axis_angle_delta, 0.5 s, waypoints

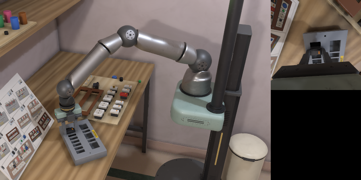R 570 382 50, -1 1 -100, -75 -66 0, 41. Base. Camera 23 1431 996, 19 -83 -53, -97 -24 2

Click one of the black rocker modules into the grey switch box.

position: 0.0 0.0 -0.1; rotation: -0.89 0.45 -0.11 0.1; gripper: 5.6
